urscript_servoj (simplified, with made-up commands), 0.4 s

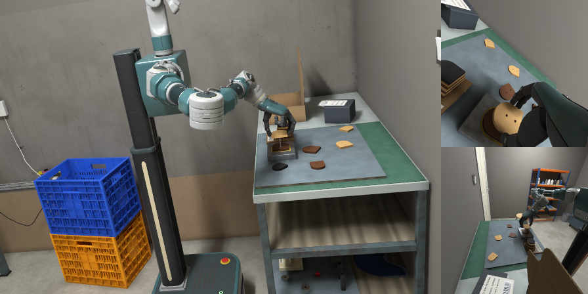R joints 78 59 -87 137 43 -81 80, 447 -125 950, 2 0 -100, 100 2 2, 53, tips 15 11 124, 24 79 125, 6 78 125, -10 42 57, -22 41 52. Torso joints 688. Camera 442 -1578 1458, -14 93 -35, 98 9 -15
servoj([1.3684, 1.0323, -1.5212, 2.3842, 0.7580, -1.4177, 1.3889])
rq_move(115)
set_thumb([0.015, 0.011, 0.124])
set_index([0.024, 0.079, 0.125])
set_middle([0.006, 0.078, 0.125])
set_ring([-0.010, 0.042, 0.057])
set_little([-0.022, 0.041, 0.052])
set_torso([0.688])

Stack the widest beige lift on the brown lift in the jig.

servoj([1.3439, 1.0286, -1.5336, 2.3789, 0.7236, -1.4062, 1.3979])
rq_move(155)
set_thumb([0.016, 0.019, 0.124])
set_index([0.024, 0.076, 0.125])
set_middle([0.006, 0.073, 0.124])
set_ring([-0.011, 0.042, 0.057])
set_little([-0.021, 0.041, 0.053])
